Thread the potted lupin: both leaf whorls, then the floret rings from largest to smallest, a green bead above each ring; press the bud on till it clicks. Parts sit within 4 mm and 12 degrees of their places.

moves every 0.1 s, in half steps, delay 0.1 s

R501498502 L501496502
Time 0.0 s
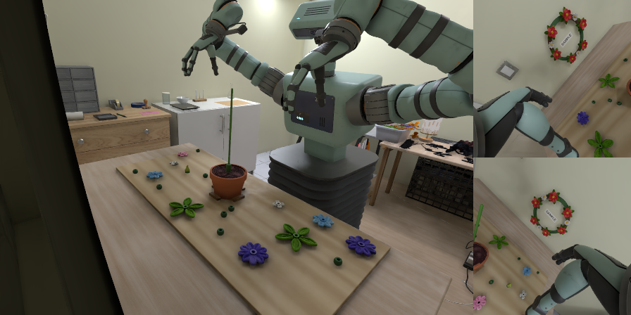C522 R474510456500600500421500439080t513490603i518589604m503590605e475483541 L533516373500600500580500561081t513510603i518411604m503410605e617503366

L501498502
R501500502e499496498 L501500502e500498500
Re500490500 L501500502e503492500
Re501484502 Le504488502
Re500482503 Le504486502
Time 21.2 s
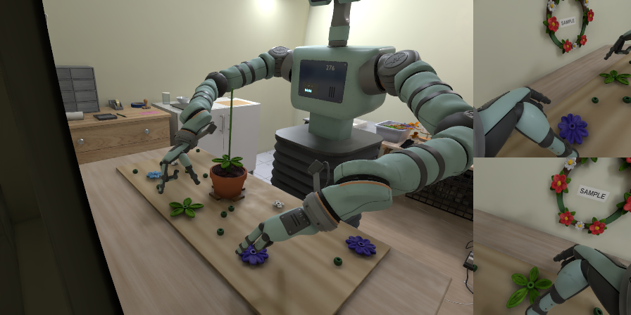C522 R467576397529586459418500443061t513489603i513589604m505537563e482523502 L516577348476587544588500548061t513510603i513411604m505463562e612526372

hold
hold
hold
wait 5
R505506496
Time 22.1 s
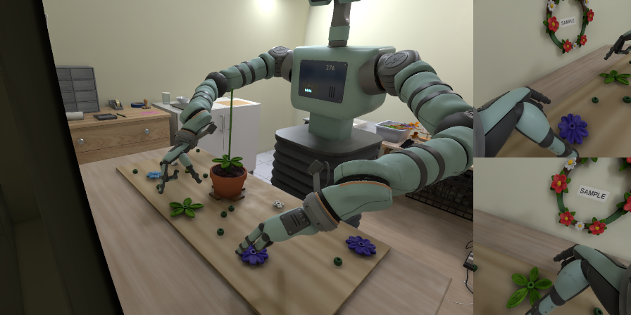C522 R467576397529586459418500443067t513483601i513589604m505537563e482523502 L516577348476587544588500548061t513510603i513411604m505463562e612526372

R508518491
R511528485
R514534483
R511530488
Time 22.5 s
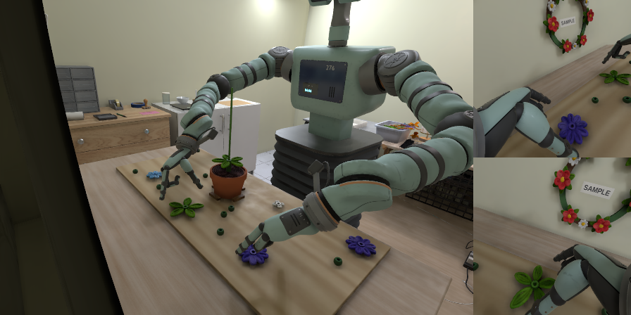C522 R469581394529586459418500442067t513484601i513589604m505537563e487527497 L516577348476587544587500548061t513510603i513411604m505463562e612526372

R508522494
R505516496
R504512499
R504506502
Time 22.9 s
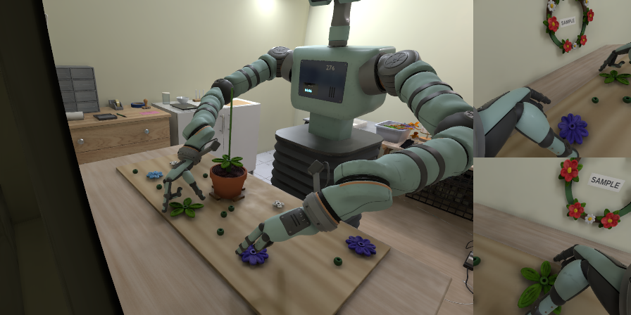C522 R470587392529586459418500443067t513483601i513589604m505537563e490529494 L516577348476587544588500548061t513510603i513411604m505463562e612526372

hold
hold
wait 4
R503496503t500510503i500496501
hold
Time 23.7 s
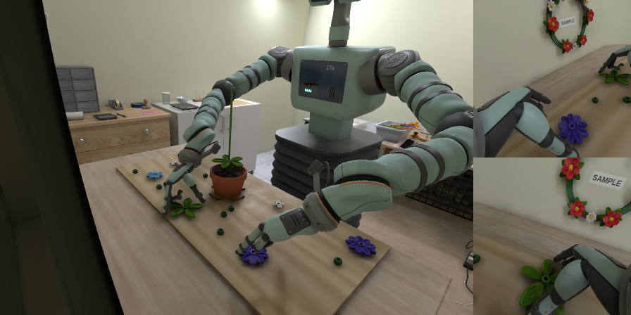C522 R470588392529586459418500443066t513484601i513589604m505537563e490529494 L516577348476587544588500548061t513510603i513411604m505463562e612526372

Rt500509503
Rt500504502i499495502
Rt500507502i500489502m500500499
Rt500510503i500485503m500500497
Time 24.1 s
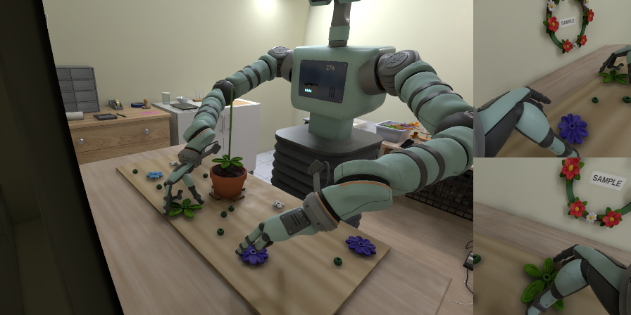C522 R470588392529586459418500443059t513490603i513586605m505537562e490529494 L516577348476587544588500548061t513510603i513411604m505463562e612526372

Rt500512503i500485503
Rt500513503i500488502m500500497
Rm500500497 L501496504
hold
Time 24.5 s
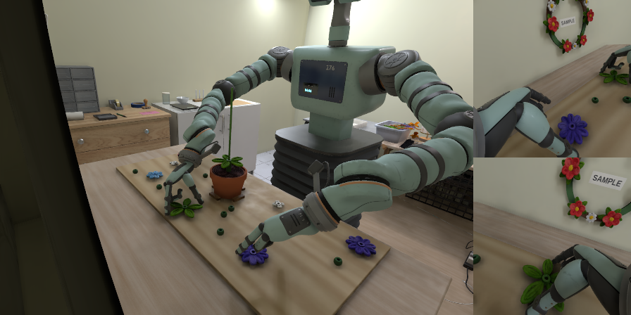C522 R470588392529586459418500443055t513491604i513582606m505537558e490529494 L516577348476587544588500548061t513510603i513411604m505463562e612526372

hold
Rm500500497
R503488503
R503472503t499512503i500489501
R497452505m500500498
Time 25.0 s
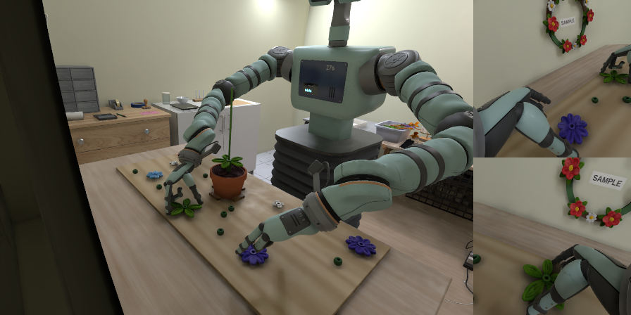C522 R470586392529586459418500443053t513493604i513581606m505537555e489528494 L516577348476587544588500548061t513510603i513411604m505463562e612526372

R491430508
R483422511
R476432515502498499500t501511502i501490501m500501499e482470510
R475448513
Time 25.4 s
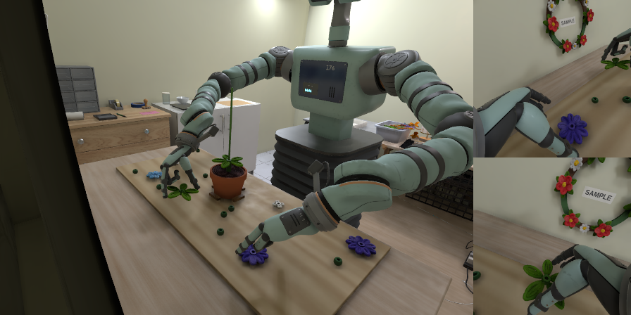C522 R467572393528587459418500443051t512494605i513579606m505537554e484520498 L516577348476587544588500548061t513510603i513411604m505463562e612526372

R476462512500498500500
R477458516500496500500
R473442524500496500500
R476426537500496500500
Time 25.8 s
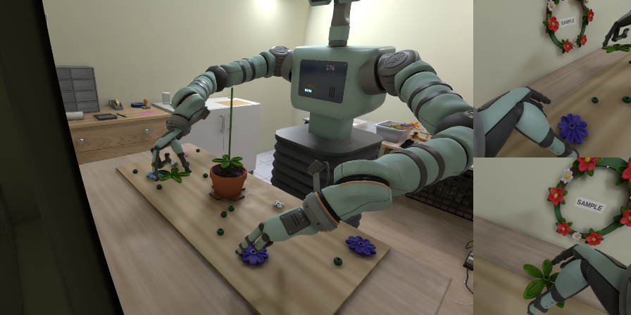C522 R461561396530587460420500441050t512496605i513579606m505538553e480515501 L516577348476587544588500548061t513510603i513411604m505463562e612526372

R485416548500494500500
R502414556500494500500
R515414560500494500500i500490500
R528420562500492500500
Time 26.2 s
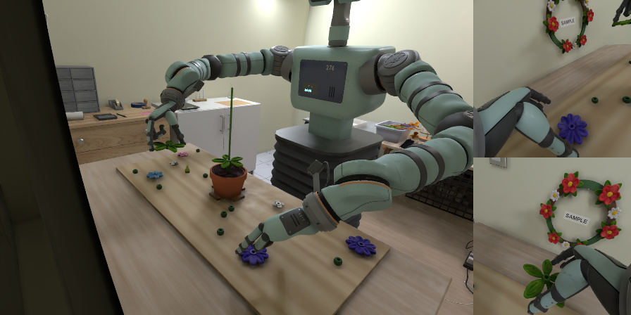C522 R460546406531587461422500438049t512496605i513578606m505538553e473504514 L516577348476587544588500548061t513510603i513411604m505463562e612526372

R536424563500492500500
R544426563500494497500
R548426562500494497500
R551428559502492499500
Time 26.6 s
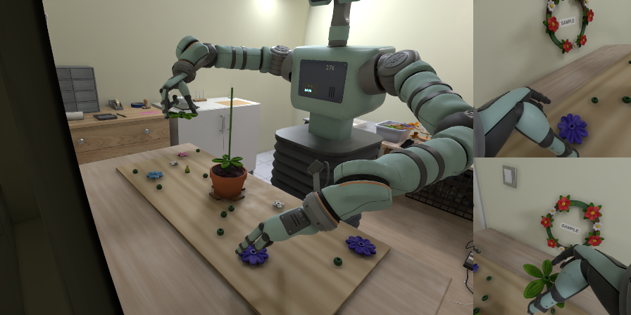C522 R469527420533587462425499434049t512496605i513577606m505538553e470495528 L516577348476587544588500548061t513510603i513411604m505463562e612526372

R554428554502492499500t500507501i500493500
R559432540502494499500
R561438520502494499500
R554452502t500506501i500494500
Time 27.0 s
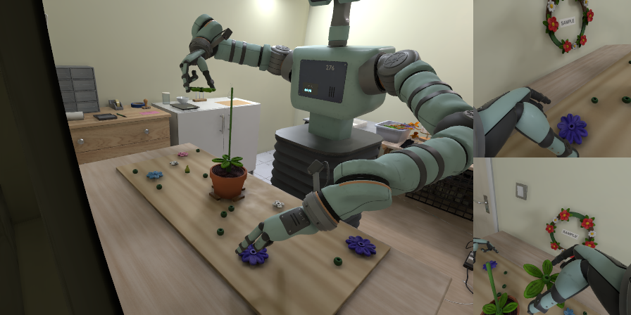C522 R479515429534587464428499431049t512496605i513577605m505538553e471486534 L516576348476587544588500548061t513510603i513411604m505463562e612526372

R540472488500496500500t500504501i500495501
R523486487t500503501i500497501
Rt500503501i500497501m500499501
Rt500504501i500496500m500499502
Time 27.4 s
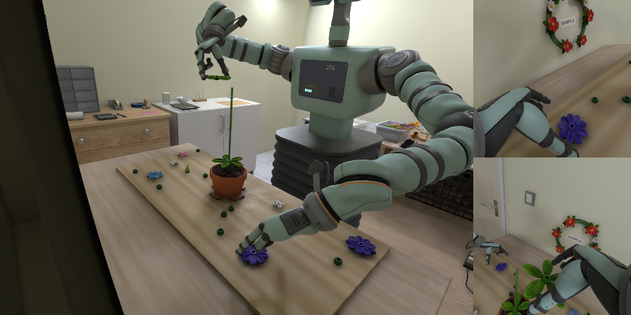C522 R487510426535587465429500429051t512495605i513578606m505538553e471483531 L516577348476587544588500548061t513510603i513411604m505463562e612526372

R501498504499500498500t500508502i500492501
Rt500510502i500490501m500501500
Rm500501499
Rm500501498
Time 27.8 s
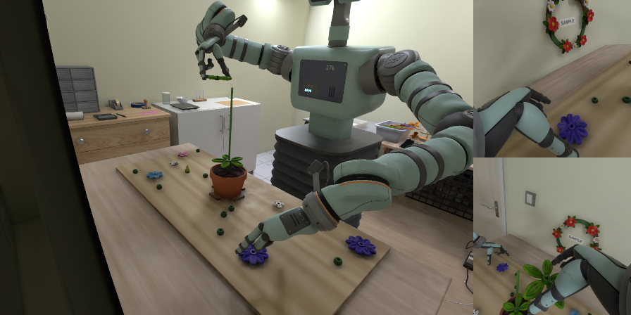C522 R487510426535587465429500429050t512495605i513578606m505538554e471484531 L516577348476587544587500548061t513510603i513411604m505463562e612526372

hold
hold
R511498494 L496506508t500494501i499505501
R522500482 L494516515
R529500476 L492526519t500496501
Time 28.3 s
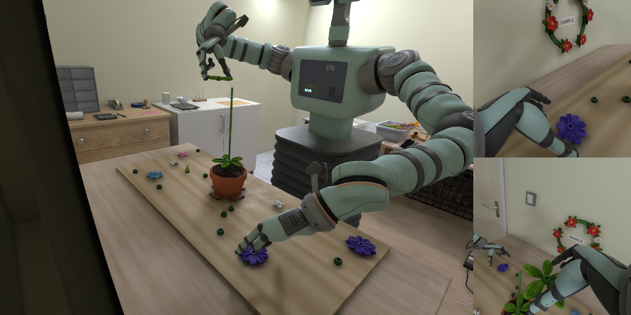C522 R489510424536587465429500429050t512496605i513578606m505538553e472484528 L515579350476587544588500548054t513505604i513415605m505463562e611527373

R534498472 L491532520t500498501i500502501
R534498472 L491528518t500499500
R529500476 L496520514
R521500485e504508473 L498516510i500501500
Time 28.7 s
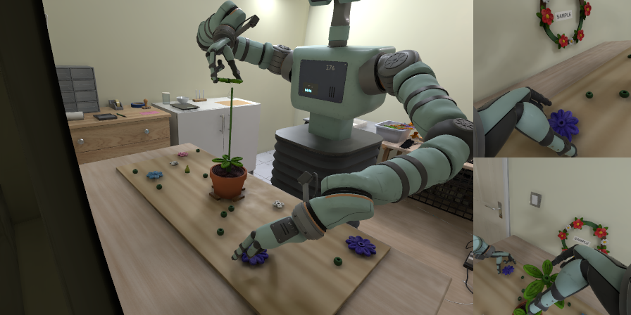C522 R495510418535587465429500429049t512496605i513578606m505538553e473483521 L513585352476587544587500548052t513504605i513416606m505463562e610531374

R512500493 L499514508
R504502499
R501506502
R501510504 L500496503
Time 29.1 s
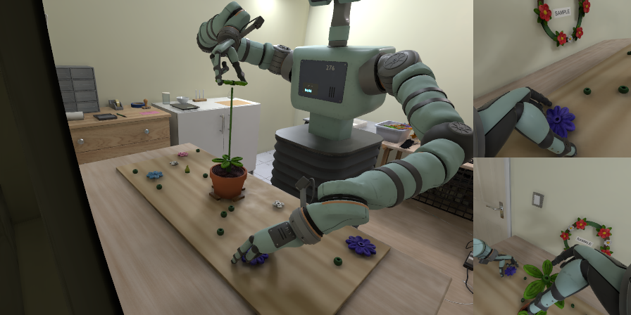C522 R497512416535587465429500429049t512496605i513578606m505538553e473484519 L513588353476587544588500548052t513504604i513417605m505463562e609532375

R501514504
R500528503
R500546503
R500566503
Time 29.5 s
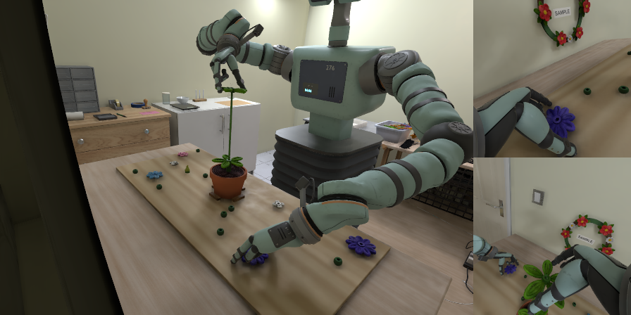C522 R497521416535587465429500429049t512496605i513578606m505538553e473488519 L513588353476587544587500548052t513504604i513417605m505463562e609532375

R500584503
R501592504
R503594503
R503594503
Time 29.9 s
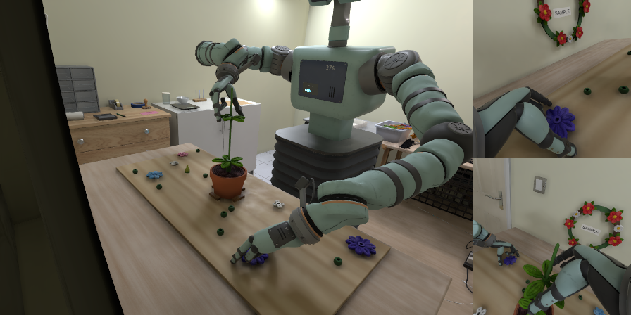C522 R497539416535587465429500429049t512496605i513577606m505538553e472499519 L513588353476587544587500548052t513504604i513417605m505463562e609532375

R501588504
R500570503
R500552503
R503534503
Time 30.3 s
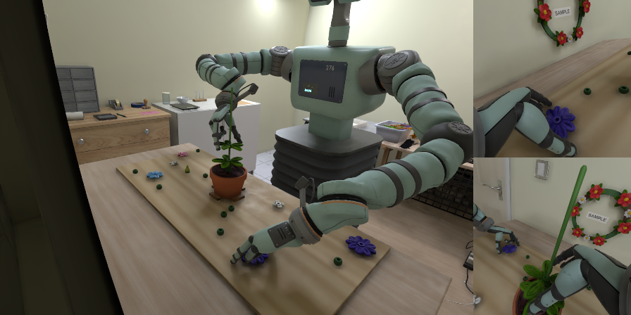C522 R497555417536587465429500429049t512496605i513577606m505538553e472510519 L513588353476587544587500548052t513504604i513417605m505463562e609532375

R503522503
R500518503
R500516503
hold
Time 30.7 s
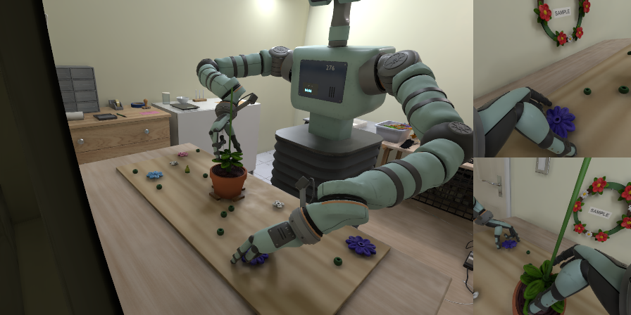C522 R497561417536587465429500429049t512496605i513577606m505538553e473513519 L513588353476587544587500548052t513504604i513417605m505463562e609532375

R501500502
R501498502
hold
hold
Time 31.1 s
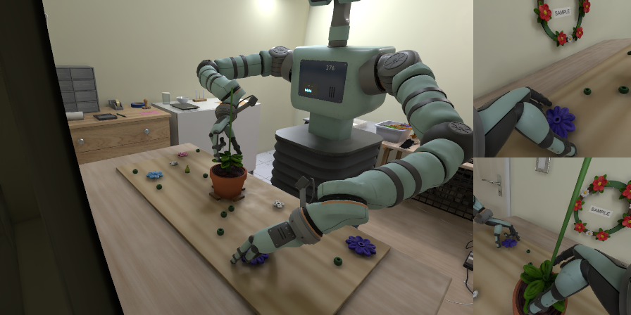C522 R497561417535587465429500429049t512496605i513577606m505538553e473513519 L513588353476587544587500548052t513504604i513417605m505463562e609532375

hold
Re499488496
Re497458490
Re498434481
